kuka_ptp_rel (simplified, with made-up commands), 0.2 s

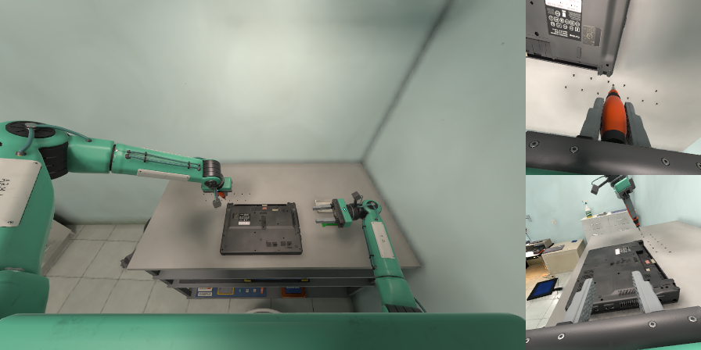R joints 10 18 6 79 -81 99 -90, 526 -228 119, 0 99 -12, 100 1 0, 50. L joints 94 34 -124 102 64 -54 82, 617 180 145, 32 2 -95, -3 100 1, 26. Torso joints 769. Base. Head 0 46. Camera 136 -1 761, 69 0 -72, 0 -100 0

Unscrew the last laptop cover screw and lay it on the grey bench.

R: PTP_REL {A1 0.01, A2 0.00, A3 -0.01, A4 -0.17, A5 -0.02, A6 0.02, A7 -0.16}
L: PTP_REL {A1 -1.76, A2 4.51, A3 -0.48, A4 0.71, A5 -7.92, A6 3.11, A7 -20.65}
L: GRIP(0.0)
SET_torso({t1 0.9})
